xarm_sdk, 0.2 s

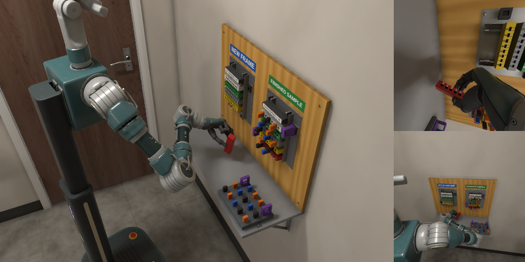R 495 -273 1008, 13 -77 -62, 99 10 9, 16, tips 16 29 124, 24 61 125, 7 61 125, -10 43 56, -22 42 51. Base. Camera -281 -1131 1974, 46 64 -62, 80 -60 -3
arm.set_servo_cartesian([495.4, -273.2, 1008.5, 172.1, 51.1, 89.5])
arm.set_gripper_position(144)
arm.move_thumb(15.6, 29.4, 123.9)
arm.move_index(23.6, 60.8, 125.3)
arm.move_middle(6.5, 60.6, 125.3)
arm.move_ring(-10.5, 42.6, 55.7)
arm.move_little(-22.1, 41.9, 50.6)
base.move(0.0, 0.0, 0.0)

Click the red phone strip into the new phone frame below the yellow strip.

arm.set_servo_cartesian([495.9, -264.4, 1014.3, 179.8, 57.8, 100.8])
arm.set_gripper_position(11)
arm.move_thumb(16.6, 39.9, 121.0)
arm.move_index(23.1, 56.1, 124.1)
arm.move_middle(5.4, 54.6, 122.5)
arm.move_ring(-10.7, 42.8, 55.6)
arm.move_little(-21.3, 41.1, 51.0)
base.move(-0.1, 0.0, 0.0)
